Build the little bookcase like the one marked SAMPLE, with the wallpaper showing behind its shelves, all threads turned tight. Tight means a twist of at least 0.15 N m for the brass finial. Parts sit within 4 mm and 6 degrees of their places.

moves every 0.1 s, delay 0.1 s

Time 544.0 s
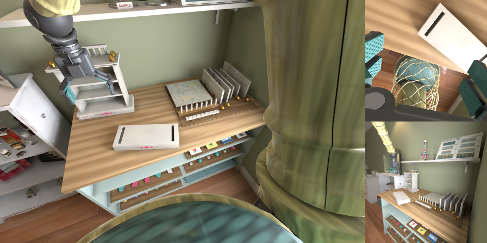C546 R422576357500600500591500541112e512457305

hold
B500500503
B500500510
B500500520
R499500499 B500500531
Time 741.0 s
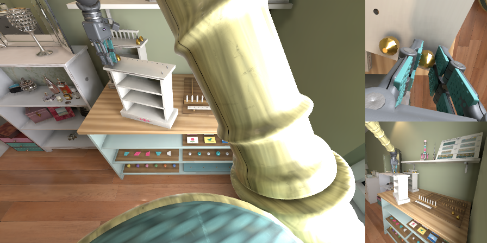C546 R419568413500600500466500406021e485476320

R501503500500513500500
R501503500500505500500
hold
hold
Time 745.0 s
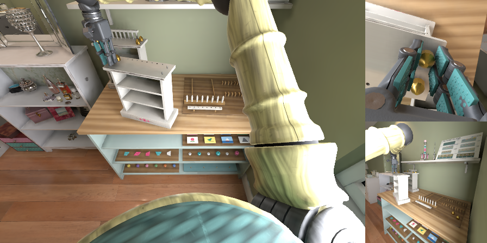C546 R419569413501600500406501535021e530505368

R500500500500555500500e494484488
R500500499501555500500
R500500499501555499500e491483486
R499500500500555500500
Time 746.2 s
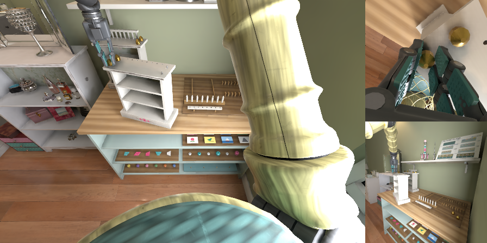C546 R419569413500600499598500518021e515484348

R500501500501556499500e478488477
R500502500500556499500
R500502500500555499500
R500502500500555499500e475493476
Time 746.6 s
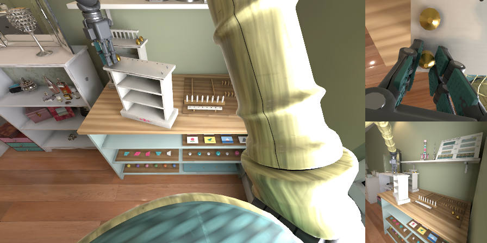C546 R419569413500600500579500439021e507478338

R500502500501555499500
R500502500501555499500e474497477
R500502500500555499500
R500502500500555499500
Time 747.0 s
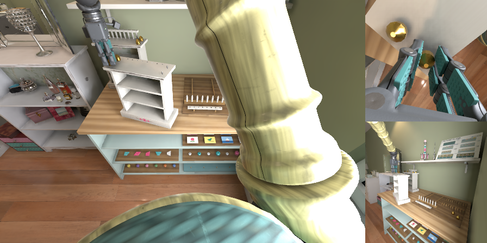C546 R419569413500600500508500400021e496476328

R500502500501545499500
R500502500501527499500
R500502500500513499500
hold
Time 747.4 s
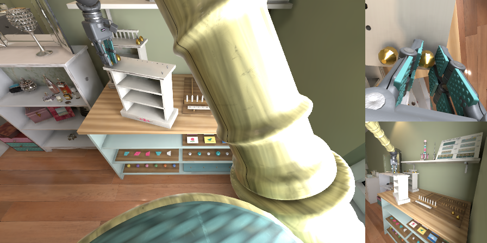C546 R419568413500600500447500415021e486476320

hold
R500502500500492500512e507499505
R500502500500483500500
R501502500500467500500
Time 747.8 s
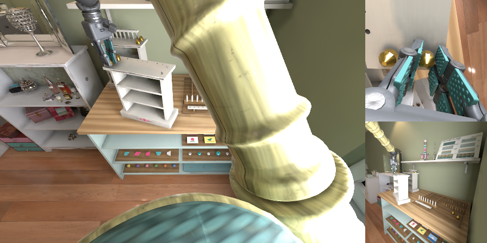C546 R419569413501600500447500415024e486476320

R500500499500452500500
R500499499500446500500e528500524
R500499500499445501500
R500499500499445501500
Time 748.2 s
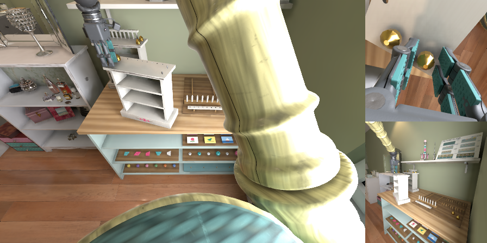C546 R419569413501600500508500400033e495476327

R499499500499445500500
R499499499500444500500e524508525
R500500500500445500500
R501500500499445501500
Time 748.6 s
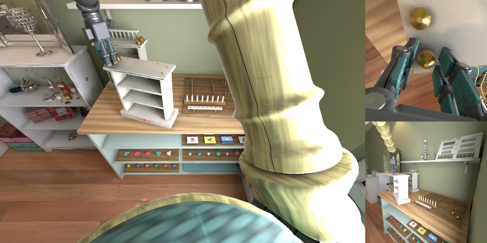C546 R419569413501600500579499439033e506478337

R499500499499445500500e522514524
R499499499500445500500
R500500500499445500500
R500499500499445500500e517516522
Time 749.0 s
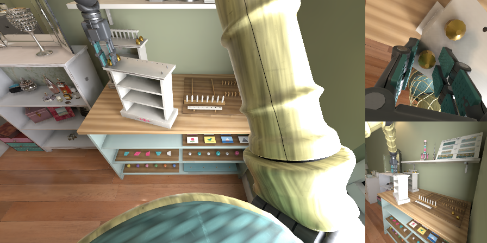C546 R419569413501600500599499517033e515483347

R500500500500445500500
R500500500500445500500
R499500499499445500500e514519519
R500500500499445500500
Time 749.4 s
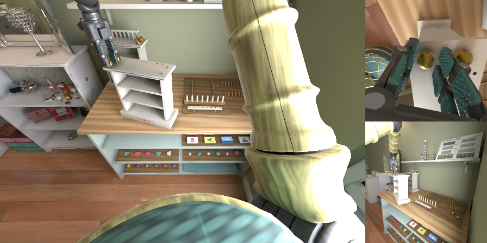C546 R419569413501600500553499585033e522490355

R500501501499445500500
R500499499500445500500e510518515
R499499498500444500500
R500500500499445500500
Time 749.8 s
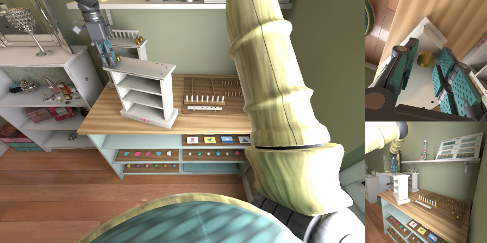C546 R419569413501600500473500596033e527498363

R500501500499445500500e507517513
R500500500500446501500
R500500500500447500500e506517511
R500499500500447500500
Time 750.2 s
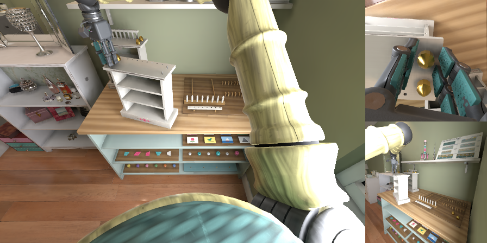C546 R419569413501600500411501545033e530505368

R500500500500449500484
R500500500500466500500e502510506
R500500499500489500500
R499500499500517500500
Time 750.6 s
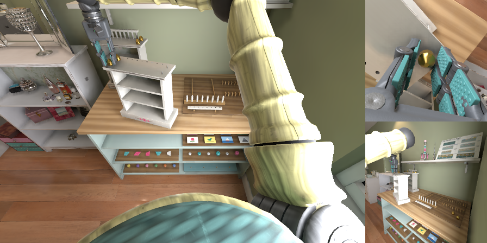C546 R419569413500600500402500479021e531511372

R500500499500540500500e496489494
R500500499500550500495
R499500500500553500500e495485491
R499500500500554500500
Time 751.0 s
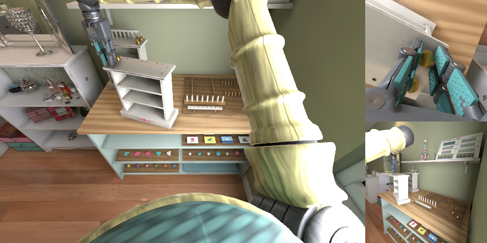C546 R419569413500600500403500525021e531507369

R500500500500554500500e493483488
R500500499500555499500
R500500499500556499500e492484487
R499501500500555500500
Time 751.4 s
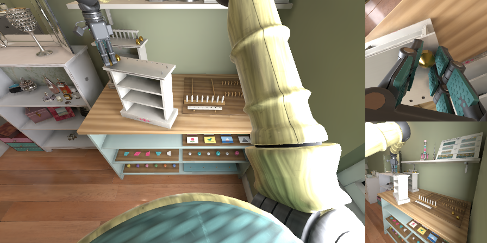C546 R419569413500600500452500588021e528500364

R499501500500555500500
R500501499501555499500e489483484
R500501500501556499500
R500501500500556500500
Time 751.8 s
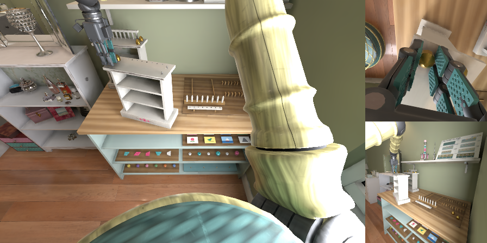C546 R419569413501600500533500594021e524493358

R499501500500555500500e486485482
R499501500500555499500
R500501500500555499500e483486480
R500502500501555499500
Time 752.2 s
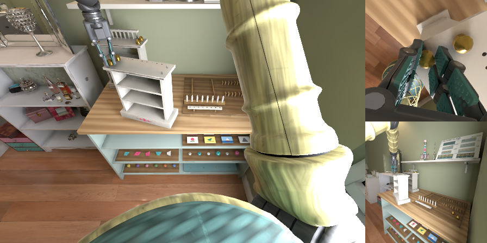C546 R419569413500600499592500539021e517486350

R500502500501555499500e480487478
R500502500500556499500
R500502500500555499500
R500502500501555499500e477491477
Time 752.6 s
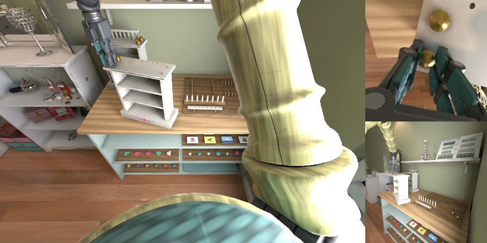C546 R419569413500600499590500457021e509480341

R500502500501556499500
R500502500500556499500
R500503500500555499500e474496477
R500503500501555499500
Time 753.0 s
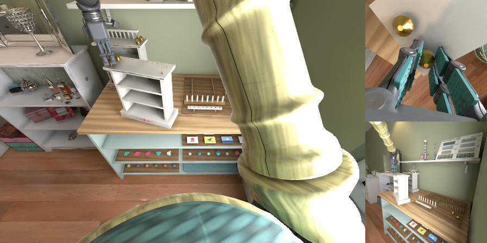C546 R419569413500600499529499404021e499476331

R501503500501555499500
R500503500501544499500e478501482
R500503500501528499500
R501503500500513500500
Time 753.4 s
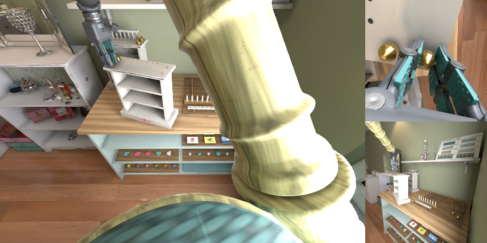C546 R419569414500600500454500411021e488476322

hold
hold
R500503500500493499512
R500503499500483499500
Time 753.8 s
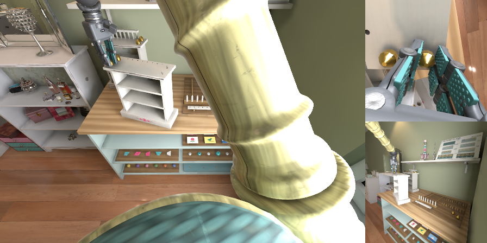C546 R419569413500600500444500417021e487476320

R500502499500467500500
R500499500500452500500
R500499500499445500500e528502525
R500500500499445500500
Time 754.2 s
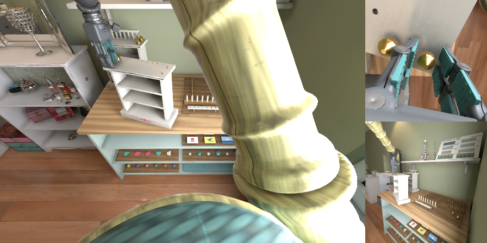C546 R419569413501600500487500401033e492476325

R500500500499445501500
R500499499499445501500e527506525
R500499499500445500500
R500499501500445500500e524510524
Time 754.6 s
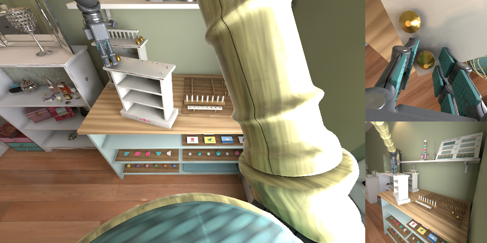C546 R419569413501600500564499423033e504478336

R499500500499444500500
R500500500499445500500
R500500499499445501500e520514522
R499499499500445501500
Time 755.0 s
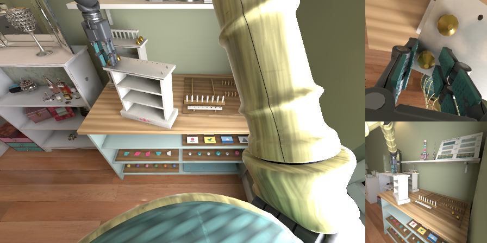C546 R419570413501600500600499496033e513482345

R500500500500445500500e518516521
R500500500500445500500
R500500500499444500500
R500499500499445500500e513518518
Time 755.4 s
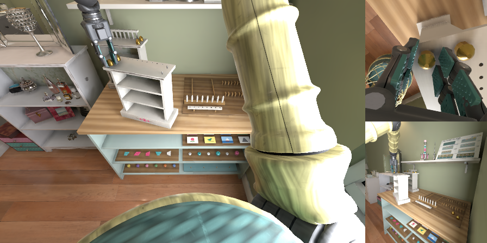C546 R419569413501600500577499564033e521489354

R500500500500445500500
R500500500500445500500e511518516
R500500499500444500500
R500500499500445500500e509518515
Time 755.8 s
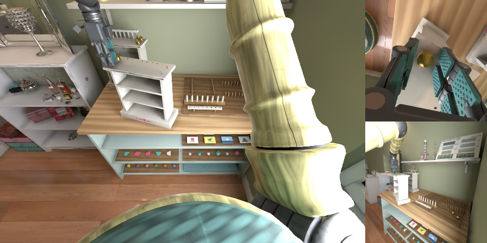C546 R419569413501600500494500600033e526497362

R499500500500445500500
R500500500499445500500
R500500500499446500500e506518512
R500500499500447500500
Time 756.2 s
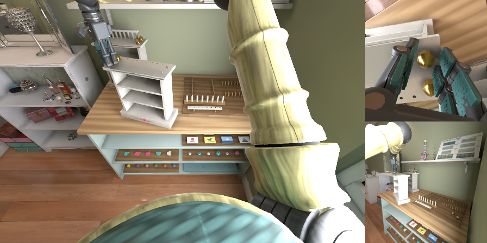C546 R419569413501600500422501562033e529504367

R500500500500447500500e504516510
R500499500500449500484
R499500500500466500500
R499500499500489500500
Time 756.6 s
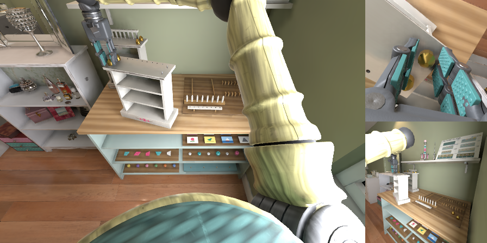C546 R419569413501600500401501488028e532511372

R500500499500517500500e499498499
R500500499500539500500
R500500499500549500495e496486492
R500500499500552500500
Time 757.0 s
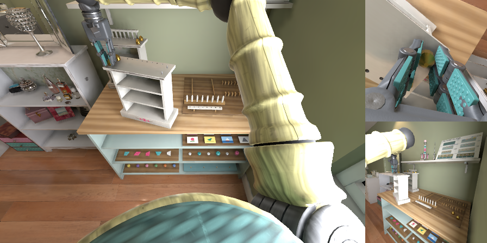C546 R419569413500600500400500505021e531509371

R500500500500552500500e495485490
R500500500500551500500
R499500499500551499500e493485489
R499500499500552499500
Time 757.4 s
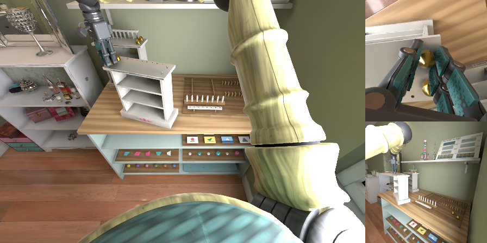C546 R419569413500600500433500574021e529503366

R499500500500552500500e492485488
R500500500501551500500
R500500500501551499500e491485486
R499501499501552500500
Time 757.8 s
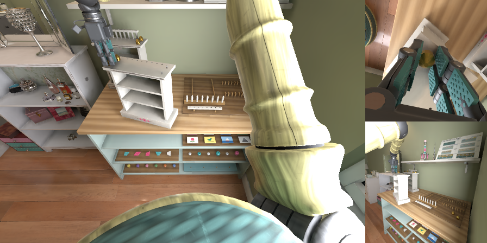C546 R419569413500600499504500600021e526496361

R499501500501552500500
R500501500500552500500e487484483
R500501500500551499500
R500501500500551499500e485486483
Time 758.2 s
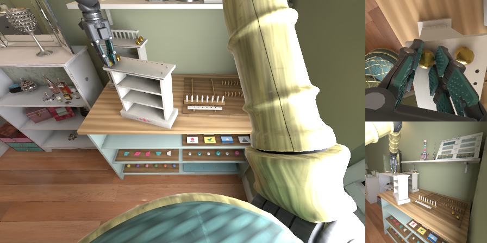C546 R419569413500600500573500568021e521489354

R499501500501552499500
R500501500501552499500e483487480
R500501500501551499500
R500501500500551499500
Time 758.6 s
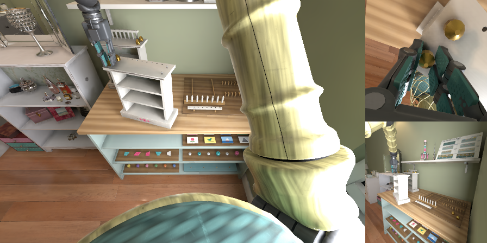C546 R419569413500600500600500497021e514483346

R500502500500551499500e479490479
R500502500500552499500
R500501500501553500500e478492478
R500501499501552500500
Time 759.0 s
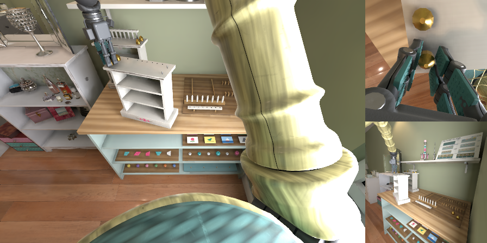C546 R419569413501600499570499428022e505478337

R500501499500552499500
R500501500500552499500e475497479
R500501500501540499500
R500501500500524500500
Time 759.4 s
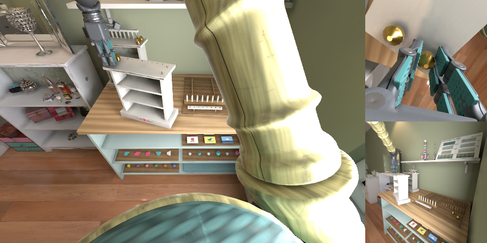C546 R419569413501600500500500400023e495476328

R500500500500511500500
hold
hold
R500500500500509500492
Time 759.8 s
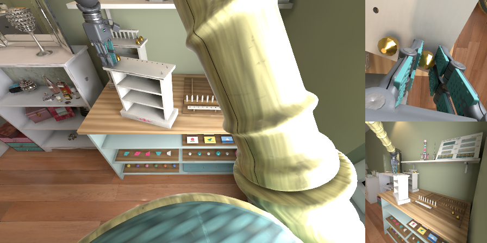C546 R419569413501600500478500402021e492476325

R500500500500517500500
R500500500500513500500
hold
hold
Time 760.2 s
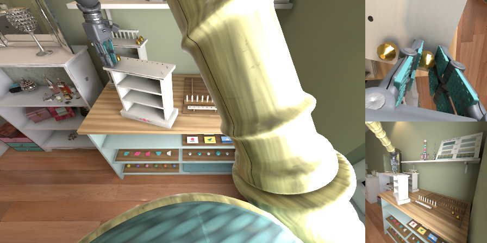C546 R419569413500600499463500407021e490476323

hold
hold
R500500500500508500500
R500500500501515499500
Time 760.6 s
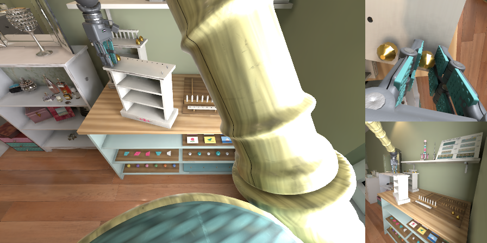C546 R419569413500600499461500408020e490476323

R500500499501511499500
R500500499500505500500
Re503500503
R500500500500501500500
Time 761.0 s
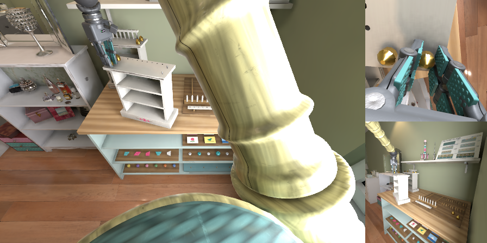C546 R419569413501600500450500413020e487476321

hold
R500500500500501500513
hold
hold
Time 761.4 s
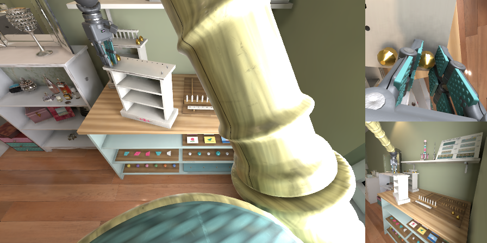C546 R419569413501600500450500414021e488476322

R500500499500500500500
R500498499
R500489500
R500480500
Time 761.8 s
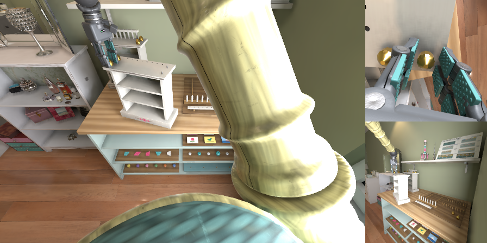C546 R419569413501600500449500414034e488476321

R504478499
R509479500500500500503
R519476500
R530472500
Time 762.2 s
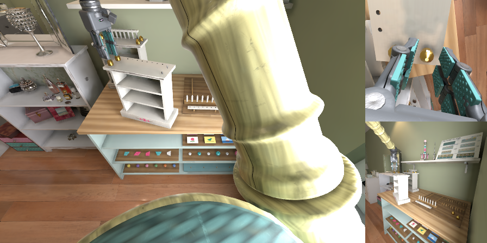C546 R422559413501600500449500414037e490474319

R539470499e529480490
R544470499e533479490
R547472499e533480489
R548474499e532482488
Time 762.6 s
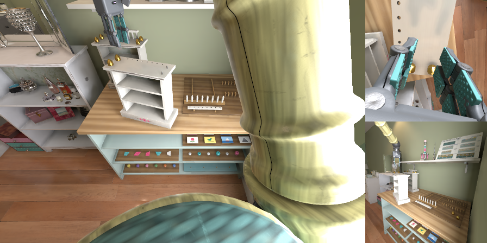C546 R439547413500600500449500414037e502465315

R548477499e532484488
R550479499e532486489
R551483500498499498500e531489493
R550486500496497496500e527492497
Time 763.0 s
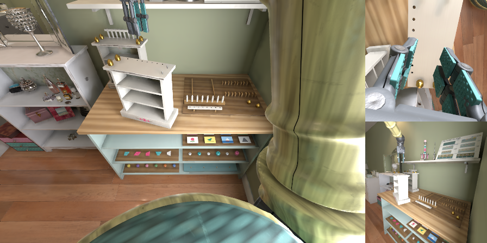C546 R461537412500600500450500414037e517458310

R545490500493494493500e518498505
R540494499490491489500e510504513
R535497500487488487500
R534498501484487486500
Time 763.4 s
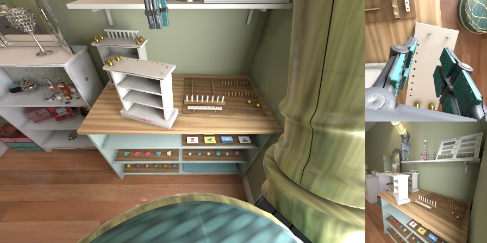C546 R480533412512599489459495409037e526456311

R535499501482486486500
R535501501481486487500
R536503501481485489500e505513526
R538505501481485491500e511512525
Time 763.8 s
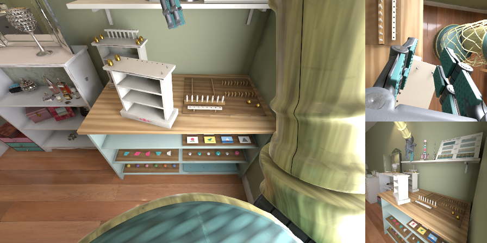C546 R496533412534589469476476406037e526461321

R541508502481484494500e515512523
R544510502480483497500e521511521
R546514503481482501500e519508515
R548518504484482505500e520504509
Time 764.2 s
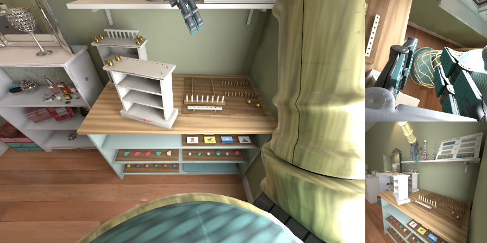C546 R512536413547577457493454411037e534466330

R547521505488482510500
R545522505492481514500
R541523505497482517500
R536523505500483518500e563503496
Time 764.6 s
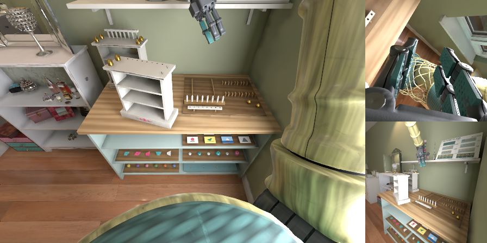C546 R535546415548577457529440425037e549467333

R532522505503483519500
R529521506505484519500e567508491
R525519505506486518500e569514492
R521518505507487516500e566518491
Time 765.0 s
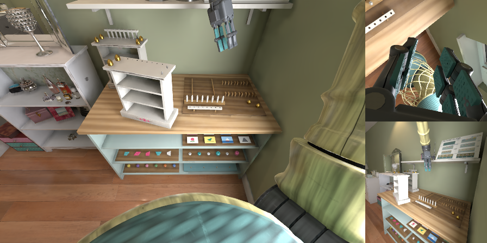C546 R549556418533590471561456434037e577469331

R521518505509486516500
R522519505510485517500
R523521505511486517500
R525523506511487516500e565535484
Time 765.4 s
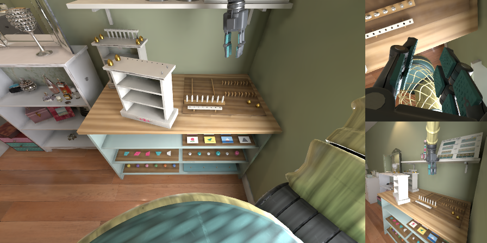C546 R558565420514598489582482445037e605478326

R525525507508490511500e562545492
R526527506504495505500e555554503
R504501501500500500500
R504501500
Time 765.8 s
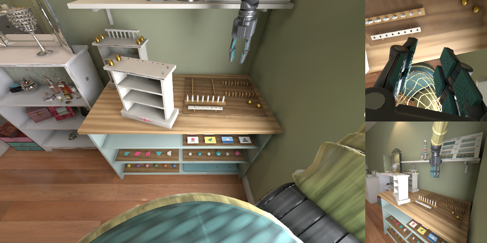C546 R563570421504600497587494452037e621486322

R503500499
R502500499
hold
R502499499e497497499
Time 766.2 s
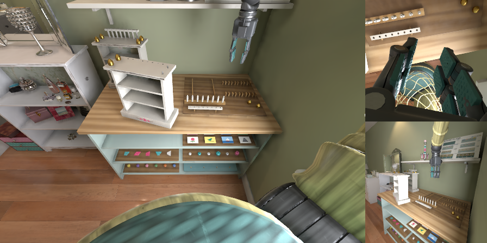C546 R564570421504600497588495452037e622487321

Re493492497
Re490489497
Re489489497
hold
